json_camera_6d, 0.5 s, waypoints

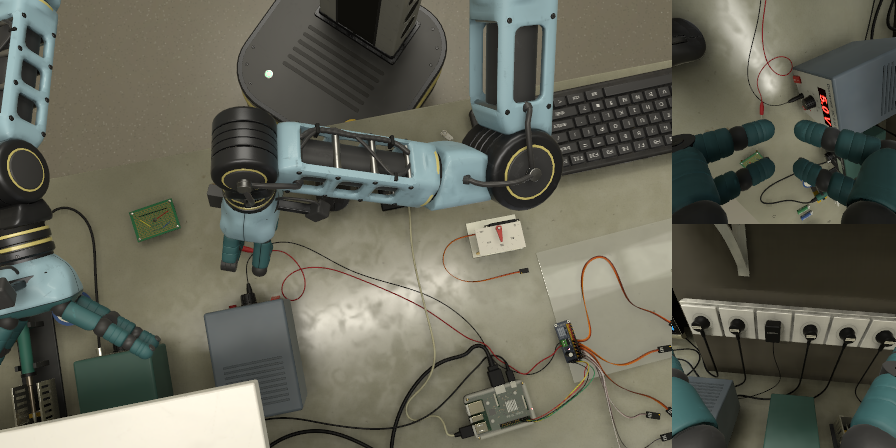R -287 165 672, 23 97 10, -97 24 -9, 112, tips 19 -95 113, 19 94 113, -19 94 113, -19 -95 113. L -105 20 839, -6 42 90, -15 89 -43, 14, tips 19 15 109, 19 -15 109, -19 -15 109, -19 15 109. Camera 1003, 0 -12 -99
{"right": {"position": [-0.287, 0.165, 0.672], "rotation": [0.110, 0.080, -0.991, -0.966, 0.244, -0.088], "gripper": 0.112, "thumb": [0.019, -0.095, 0.113], "index": [0.019, 0.094, 0.113], "middle": [-0.019, 0.094, 0.113], "ring": [-0.019, -0.095, 0.113]}, "left": {"position": [-0.105, 0.020, 0.839], "rotation": [0.987, 0.163, -0.008, -0.150, 0.892, -0.427], "gripper": 0.014, "thumb": [0.019, 0.015, 0.109], "index": [0.019, -0.015, 0.109], "middle": [-0.019, -0.015, 0.109], "ring": [-0.019, 0.015, 0.109]}}

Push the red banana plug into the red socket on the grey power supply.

{"right": {"position": [-0.282, 0.178, 0.670], "rotation": [0.112, 0.087, -0.990, -0.971, 0.221, -0.091], "gripper": 0.112, "thumb": [0.019, -0.094, 0.113], "index": [0.019, 0.095, 0.113], "middle": [-0.019, 0.095, 0.113], "ring": [-0.019, -0.095, 0.113]}, "left": {"position": [-0.114, 0.021, 0.837], "rotation": [0.977, 0.211, -0.035, -0.205, 0.872, -0.444], "gripper": 0.014, "thumb": [0.019, 0.015, 0.110], "index": [0.019, -0.015, 0.109], "middle": [-0.019, -0.015, 0.109], "ring": [-0.019, 0.015, 0.109]}}
